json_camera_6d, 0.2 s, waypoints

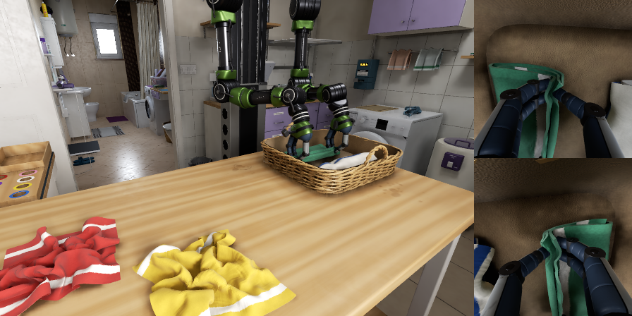R 231 1 955, -6 89 46, -49 -43 76, 2, tips 0 -9 145, 12 10 147, -12 10 147. L 422 -37 1055, -6 89 46, 49 42 -76, 0, tips 0 7 144, 12 -10 146, -12 -10 146. Base. Camera 1263, 0 -93 -36
{"right": {"position": [0.231, 0.001, 0.955], "rotation": [-0.868, 0.179, -0.463, -0.493, -0.427, 0.758], "gripper": 0.002, "thumb": [0.000, -0.009, 0.145], "index": [0.012, 0.010, 0.147], "middle": [-0.012, 0.010, 0.147]}, "left": {"position": [0.422, -0.037, 1.055], "rotation": [0.868, -0.181, 0.463, 0.493, 0.423, -0.760], "gripper": 0.000, "thumb": [0.000, 0.007, 0.144], "index": [0.012, -0.010, 0.146], "middle": [-0.012, -0.010, 0.146]}, "base": [0.000, 0.000, 0.000]}

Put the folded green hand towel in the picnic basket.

{"right": {"position": [0.234, 0.004, 0.951], "rotation": [-0.869, 0.178, -0.461, -0.491, -0.427, 0.759], "gripper": 0.039, "thumb": [0.000, -0.032, 0.146], "index": [0.012, 0.031, 0.146], "middle": [-0.012, 0.031, 0.146]}, "left": {"position": [0.424, -0.034, 1.050], "rotation": [0.869, -0.181, 0.461, 0.492, 0.425, -0.760], "gripper": 0.039, "thumb": [0.000, 0.032, 0.146], "index": [0.012, -0.031, 0.147], "middle": [-0.012, -0.031, 0.147]}, "base": [0.000, 0.000, 0.000]}
